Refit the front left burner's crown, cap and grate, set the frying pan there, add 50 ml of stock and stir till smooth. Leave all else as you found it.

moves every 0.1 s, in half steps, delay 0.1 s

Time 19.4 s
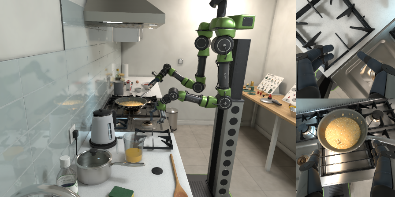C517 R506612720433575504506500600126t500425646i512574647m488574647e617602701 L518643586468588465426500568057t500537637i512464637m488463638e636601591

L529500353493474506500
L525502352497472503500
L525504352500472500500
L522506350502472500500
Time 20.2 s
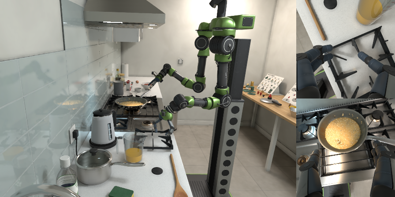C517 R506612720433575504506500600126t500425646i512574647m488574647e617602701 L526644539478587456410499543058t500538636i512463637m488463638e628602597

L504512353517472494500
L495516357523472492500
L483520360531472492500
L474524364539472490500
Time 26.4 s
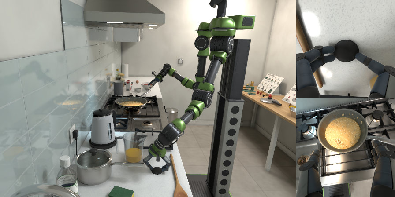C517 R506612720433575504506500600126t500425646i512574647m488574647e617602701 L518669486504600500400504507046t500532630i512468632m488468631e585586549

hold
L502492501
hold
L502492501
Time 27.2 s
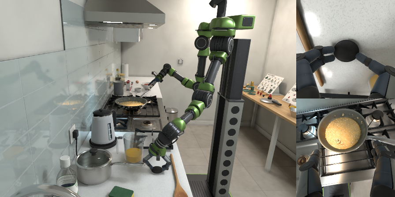C517 R506611719433575504506500600126t500425646i512574647m488574647e617602701 L518668486504600500400504507046t500532629i512468631m488469631e585586550

hold
hold
L502496501
hold
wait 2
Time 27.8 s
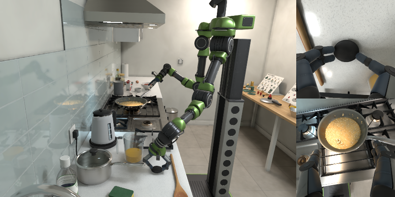C517 R506611719433575504506500600126t500425646i512574647m488574647e617602701 L518667486504600500400504507046t500532629i512468631m488469631e585586550

L503484503
L503466503
L503444505
L503428512500502500500
L509424535500508500500
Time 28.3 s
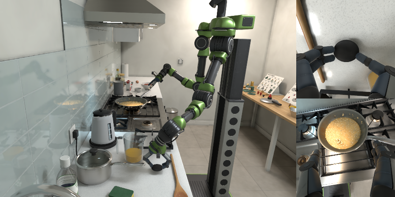C517 R506611719433575504506500600126t500425646i512574647m488574647e617602701 L518662486504600499400504507046t500532629i512468631m488469631e587588552

L516428564500516502500
L523440593501524504500
L527450615503530503500
L528462629503532503500
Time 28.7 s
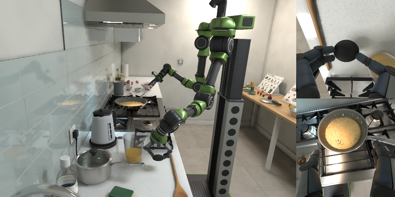C517 R506611719433575504506500600126t500425646i512574647m488574647e617602701 L520652494503600499401503514046t500532629i512468631m488469631e591592559

L525468634502534501500
L518476638502532501500
L512480639502530501500
L504486641502528501500
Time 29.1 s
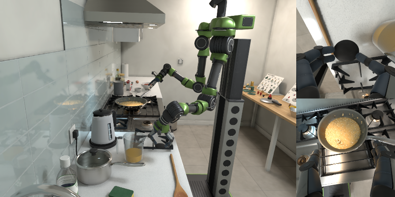C517 R506611720433575504506500600126t500425646i512574647m488574647e617602701 L523646515501600499405501531046t500532629i512468631m488469631e599598571

L500492642502526501500
L497496643502524501500
L495498644502524500500
L492500642502522500500
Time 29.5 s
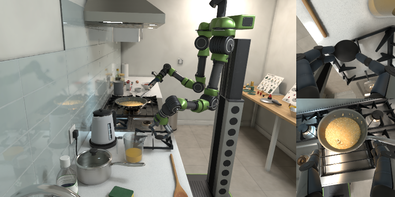C517 R506612720433575504506500600126t500425646i512574647m488574647e617602701 L523645540500600500411500546046t500532629i512468631m488469631e608602584

L490500643500522500500
L490500643502522501500
L490500643502524501500
L490500641502524501500
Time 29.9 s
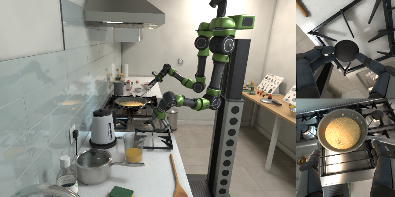C517 R506612720433575504506500600126t500425646i512574647m488574647e617602701 L521645561501600499417501556046t500532629i512468631m488469631e612602588

L490502641502522500500
L490504641502520500500
L490506641502520500500
L489508639502520501500
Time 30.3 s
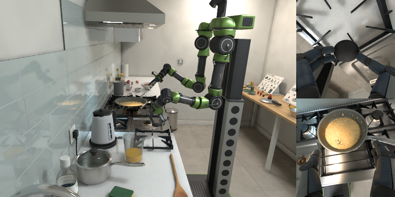C517 R506612720433575504506500600126t500425646i512574647m488574647e617602701 L519645586501600499426501567046t500532629i512468631m488469631e615602591

L489508637502520501500
L488510635502520501500
L488512635502520501500
L488512635502518501500
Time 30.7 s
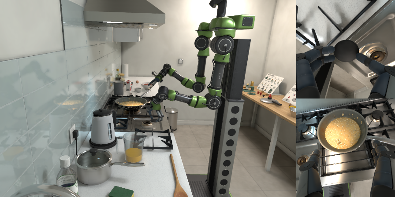C517 R506612720433575504506500600126t500425646i512574647m488574647e617602701 L517647606501600500433501574046t500532629i512468631m488469631e614602591

L488512635500518502500
L488514635500518500500
L490514632502518500500
L490512616502516500500
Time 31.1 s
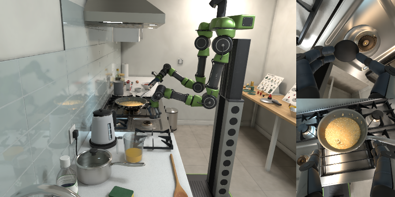C517 R506612720433575504506500600126t500425646i512574647m488574647e617602701 L514649628500600499441501581046t500532629i512468631m488469631e608602594

L493508595502512501500
L495504561502508501500
L500502533
hold
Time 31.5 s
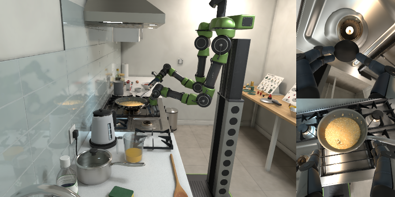C517 R506612720434575504506500600126t500425646i512574647m488574647e617602701 L513651644501600499447501585046t500532629i512468631m488469631e602601598

hold
hold
Li500505499
hold
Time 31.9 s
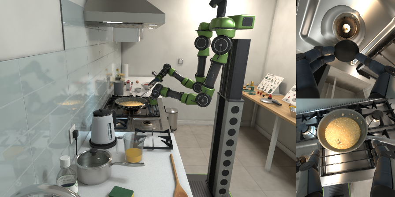C517 R506612720433575504506500600126t500425646i512574647m488574647e617602701 L512651646500600500448500585046t500532629i512468631m488469631e601601598

hold
hold
hold
L501498496
hold
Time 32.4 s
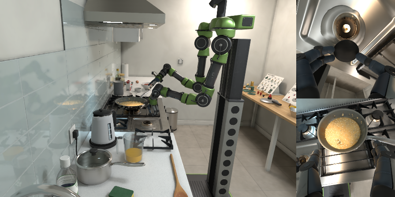C517 R506612720433575504506500600126t500425646i512574647m488574647e617602701 L512651646500600500448500585046t500532629i512468631m488468631e601601598

hold
hold
hold
L494506493
L484514487
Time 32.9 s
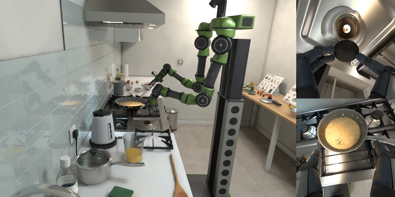C517 R506612720433575504506500600126t500425646i512574647m488574647e617602701 L512651646500600500448500585046t500532629i512468631m488468631e601601598

L470526479
L462532472
L457538469
L460538471
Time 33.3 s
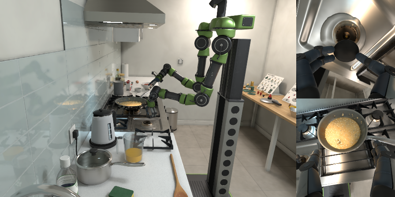C517 R506612720433575504506500600126t500425646i512574647m488574647e617602701 L506656642501600500448500585046t500532629i512468631m488468631e597600599

L472536480
L485530489
R504498499 L497524495
L501516498
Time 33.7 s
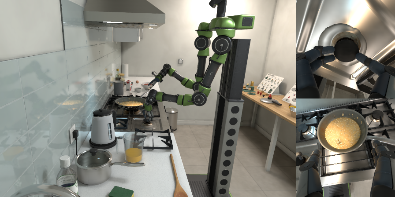C517 R506612720433575504506500600126t500425646i512574647m488574647e617602701 L503662639501600500448500585046t500532629i512468631m488468631e594599599

L501510498
hold
L502502500
hold
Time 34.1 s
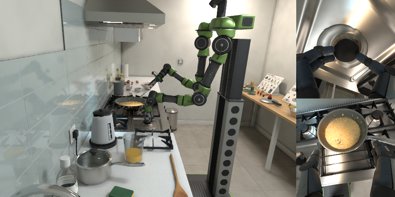C517 R506612720433575504506500600126t500425646i512574647m488574647e617602701 L503664639500600500448500585046t500532629i512468631m488468631e594599599

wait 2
Lt500495498i500504499m500504499
Lt500498500i500501500m500501500
Lt500501500i500499501m500499501
Lt500502501i500498503m500498503
Lt500504503i500496505m500496505
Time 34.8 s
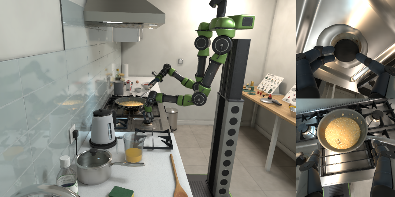C517 R506612720433575504506500600126t500425646i512574647m488574647e617602701 L503664639500600500448500585047t500532629i512467632m488468631e594599599

Lt500506507i500497505m500496505
Li500498503
hold
hold
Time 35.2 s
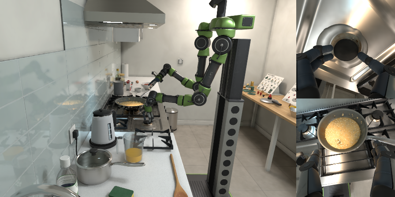C517 R506612720433575504506500600126t500425646i512574647m488574647e617602701 L503664639500600500448500585057t500538635i512463637m488464637e594599599

hold
L502484500
L501466498
L503442495
L507426486500496500500
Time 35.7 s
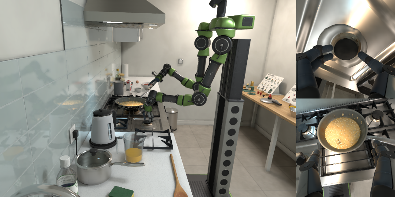C517 R506612720433575504506500600126t500425646i512574647m488574647e617602701 L503662639500600500448500585058t500538636i512463637m488463637e594599599

L517422463498486499500
L529426433498474499500
L539442408497464497500
L545456390499458496500
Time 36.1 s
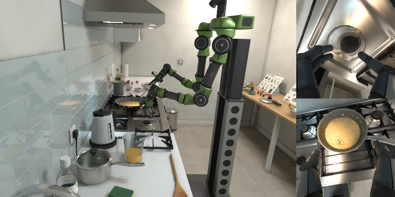C517 R506612720433575504506500600126t500425646i512574647m488574647e617602701 L505649633501600500441501581058t500538637i512463637m488463637e600601596

L548470381497454497500
L551480376497452497500
L551488374497450495500
L551494374497450495500
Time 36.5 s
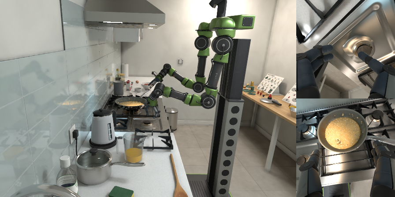C517 R506612720433575504506500600126t500425646i512574647m488574647e617602701 L512644616502600500424502566058t500538637i512463637m488463637e608602593

L551496374497450495500
L551500374495450497500
L551502376497450497500
L551504374495450497500
